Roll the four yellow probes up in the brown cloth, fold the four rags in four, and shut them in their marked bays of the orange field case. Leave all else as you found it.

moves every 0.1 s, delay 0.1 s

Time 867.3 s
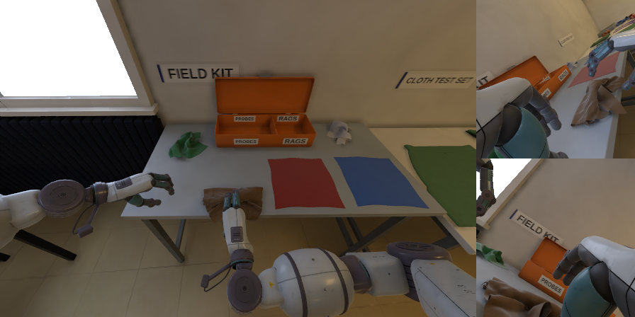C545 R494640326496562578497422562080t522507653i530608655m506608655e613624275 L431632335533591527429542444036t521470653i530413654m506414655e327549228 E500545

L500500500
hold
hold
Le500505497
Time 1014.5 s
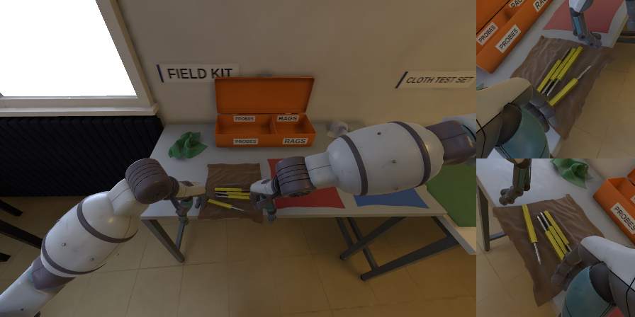C545 R521641325512597479456524586055t521520653i530596655m506596654e633536302 L458641323490598483450480416054t522479653i530405655m506404654e367626244 E500545

R489495509507510503500 L468495498513502492500t500497500i500502500
R490495510508510502500 L469494498513503491500t499500500i500501500m500501500
R490496509508510502500 L469495498513503491500
R489496508508509502500 L469495498512502492500t500501500e471461448
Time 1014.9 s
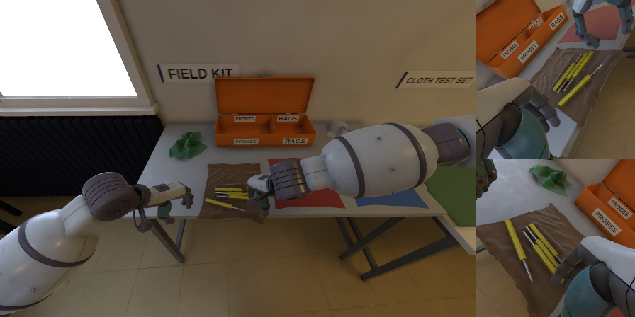C545 R516638330505599489470512595055t521520653i530596655m506596654e630540306 L444638323502600502446503416051t521477653i530407655m506406654e350611218 E500545

R490496508507508502500 L472496499511502493500e476463455
R492497507506507501500 L476496499510502494500t500499500m500501500e484470463
R495499505504505501500 L483498500507501495500t500499500e491482471
R496499503503504501500 L488499500505500497500
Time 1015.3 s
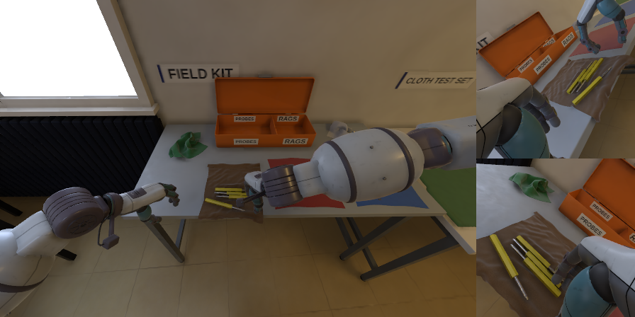C545 R513636333502600497480504598055t521520653i530596655m506596654e628542308 L435636323511598516444519419051t521478653i530407655m506406654e343601206 E500545

L494499501
L497501500
hold
hold
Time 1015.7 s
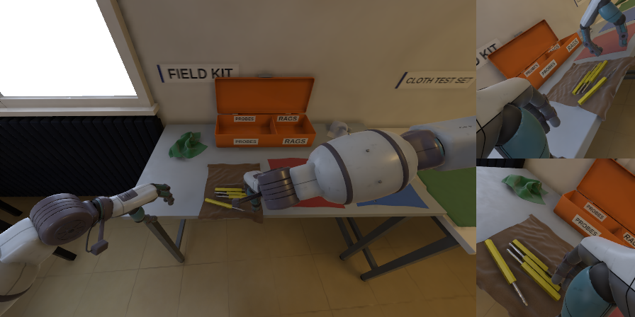C545 R512636334501600499483501599055t521520653i530596655m506596654e626544309 L431636324514597520445524420050t521477653i530407655m506407654e342598201 E500545

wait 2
L501500499
hold
L501501500
hold
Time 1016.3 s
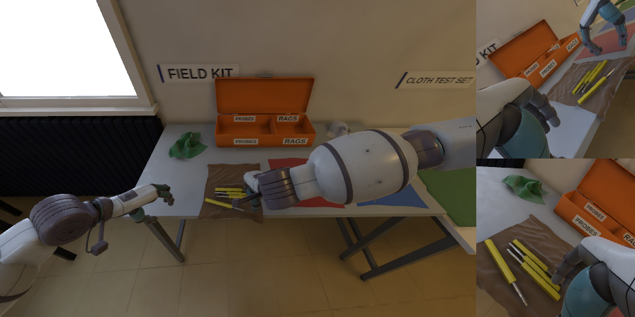C545 R512636334501600499483501599055t521520653i530596655m506596654e626544309 L431636323514597520445524420050t521477653i530407655m506407654e342598200 E500545

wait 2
Rt500499500i500501500m500499500
Rt500492502i498508502m500489496
Rt501485502i496522501m501469476
Rt501474499i494524499m502462452
